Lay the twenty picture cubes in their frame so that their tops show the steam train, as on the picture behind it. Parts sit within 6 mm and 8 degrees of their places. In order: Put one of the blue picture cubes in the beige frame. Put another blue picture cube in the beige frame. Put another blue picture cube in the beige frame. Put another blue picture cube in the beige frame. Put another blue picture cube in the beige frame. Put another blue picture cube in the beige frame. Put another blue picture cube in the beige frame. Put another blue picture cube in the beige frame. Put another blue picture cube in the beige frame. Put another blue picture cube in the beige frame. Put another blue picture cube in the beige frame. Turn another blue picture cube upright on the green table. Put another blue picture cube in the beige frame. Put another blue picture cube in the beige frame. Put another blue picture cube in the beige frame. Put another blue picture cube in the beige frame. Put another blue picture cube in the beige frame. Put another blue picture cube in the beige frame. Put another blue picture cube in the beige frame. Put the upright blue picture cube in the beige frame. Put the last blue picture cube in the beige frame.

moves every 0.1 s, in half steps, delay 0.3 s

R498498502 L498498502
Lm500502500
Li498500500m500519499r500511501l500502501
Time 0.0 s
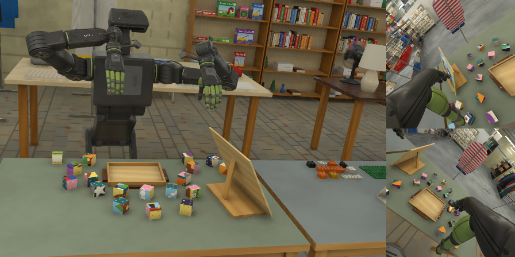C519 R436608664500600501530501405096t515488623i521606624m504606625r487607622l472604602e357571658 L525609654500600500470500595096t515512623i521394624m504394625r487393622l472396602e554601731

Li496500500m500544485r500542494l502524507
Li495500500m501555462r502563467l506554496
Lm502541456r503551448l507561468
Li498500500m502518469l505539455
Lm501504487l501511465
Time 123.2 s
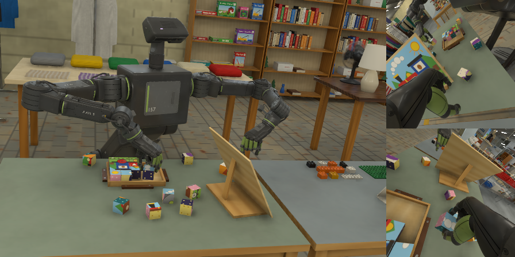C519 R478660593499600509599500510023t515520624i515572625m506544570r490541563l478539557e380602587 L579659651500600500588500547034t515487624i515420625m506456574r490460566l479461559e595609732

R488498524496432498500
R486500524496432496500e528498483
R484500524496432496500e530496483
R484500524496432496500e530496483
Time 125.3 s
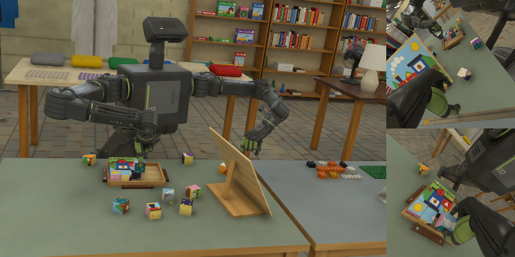C519 R468662608504600505478496597023t515520624i515572625m506544570r490541563l479540557e402604575 L579659651500600500588500547034t515487624i515420625m506456574r490460566l479461559e595608732

R496524508m500500499
R494520510
R490514506
R490510502
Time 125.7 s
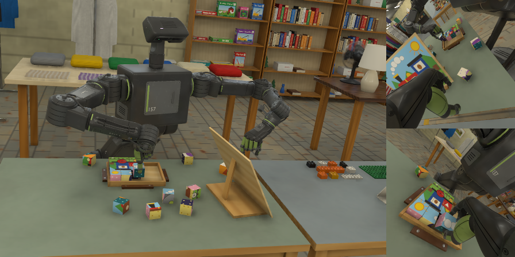C519 R468668608501598518478482596022t515521625i515572626m507544569r490541561l478540555e404609574 L580659651500600500588500547034t515487624i515420625m506456574r490460566l479461559e595609732

R492508500
R496506500t500504499i500496499
Rt500501500i500499500
R498496502t500499500i500501500
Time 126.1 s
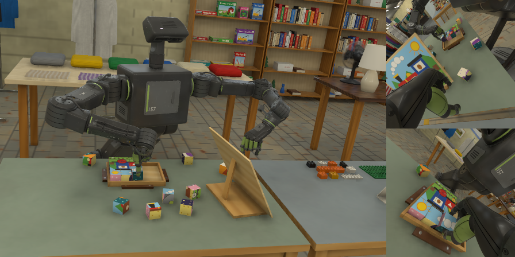C519 R466670609501598518478483596022t515520625i515572626m507544569r490541561l478540555e403610575 L580659651500600500588500547034t515487624i515420625m506456574r490460566l479461559e595608732

R498488502t500497500i500503500
R500478500t500495500i500505500
R508466490498508500500t500493500i500508500m500500503r500500502l500500502e496480500
R520456480494520500500t500495500i500506500m500500504r500499503e496474500
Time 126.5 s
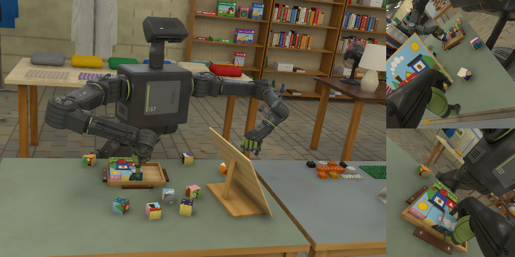C519 R466671609501598518478483596024t515519625i515573626m507544569r490541561l478540555e403610575 L580659651500600500588500547034t515487624i515420625m506456574r490460566l479461559e595608732

R539454467490536500500t500498500i500503500m500500504e496476500
R553460453488548500500m500500503r500500502l500500502e500478500 Le500500500
R563474443486556502500r500500502e506478498
R571490437484560504500e520486494
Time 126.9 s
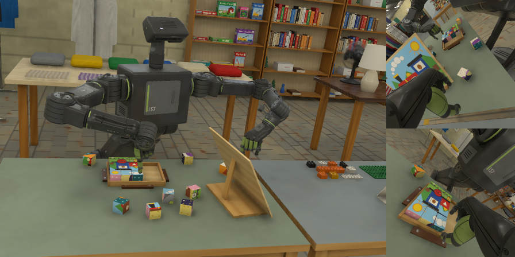C519 R471662605503599514493487599034t515513625i515580626m507543572r490540564l478540557e402605575 L580659651500600500588500547034t515487624i515420625m506456574r490460566l479461559e595608732

R575496436484564506500l501499501e528488493
R577498434484566506500l501499501e532482493
R575500434484564508500e538476493
R575500434486564510500e552478491
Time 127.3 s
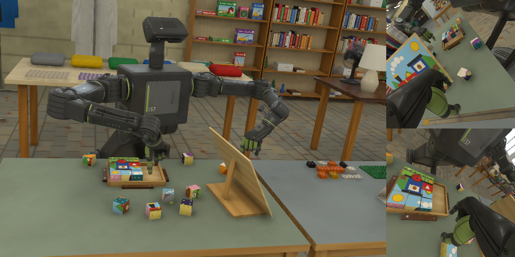C519 R486659591503600501537498593034t515513625i515580626m506543574r490540566l478540559e406601574 L580659651500600500588500547034t515487624i515420625m506456574r490460566l479461559e595609732

R577498434488564512500e560474493
R577500434488564512500e570472495
R577502432490564514500e580472500
R577498430492564514500
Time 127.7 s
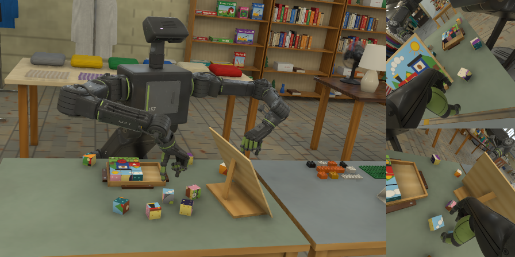C519 R503659576493599492575511565034t515513625i515580626m506543574r490540566l479539559e417596572 L580659651500600500588500547034t515487624i515420625m506456574r490460566l479461559e595609732

R577498428494564516500
R575500430496564516500
R569502433498558516500e610502524
R561502441498552514500e605510530
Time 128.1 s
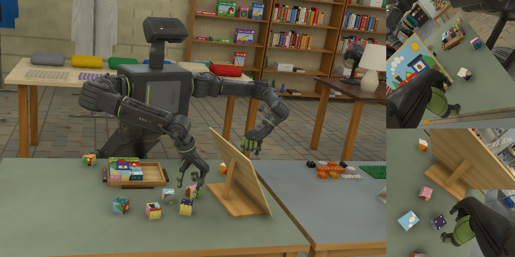C519 R520659560477597495595523522034t515513625i515580626m506543574r490540566l479539559e436592572 L580659651500600500588500547034t515487624i515420625m506456574r490460566l479461559e595609733

R543500457500538510500e583514530
R527500473500526506500
R512500486500514502500
hold
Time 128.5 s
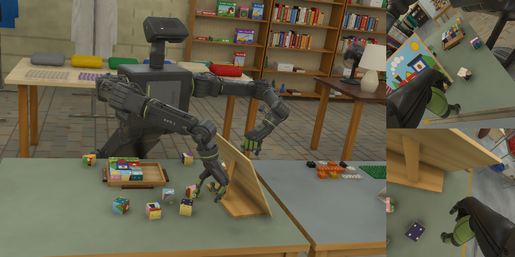C519 R533659548467594505593533486034t515513625i515580626m506543574r490540566l479539559e458593578 L580659651500600500588500547034t515487624i515420625m506456574r490460566l479461559e595609733

R498500500498500500500
hold
hold
R496500512504494496500 L508498494500490500500
